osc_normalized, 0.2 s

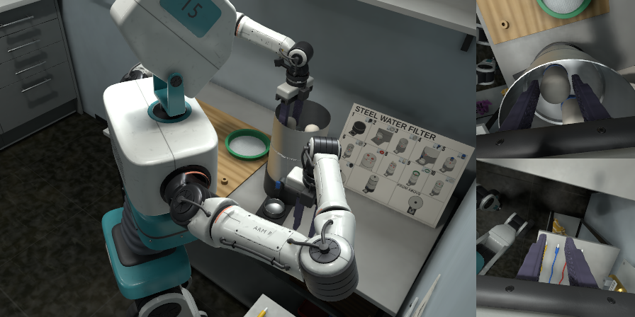R 332 -254 273, 0 0 -100, 54 -84 0, 32. L 508 143 273, -1 0 -100, 93 37 -1, 56. Base. Camera -148 -803 1119, 34 67 -66, 91 -41 5

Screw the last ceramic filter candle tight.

[0.000, 0.000, 0.000, 0.000, 0.000, 0.000, 0.49, 0.000, 0.000, 0.000, -0.001, -0.001, 0.008, 0.75, 0.000, 0.000, 0.000]
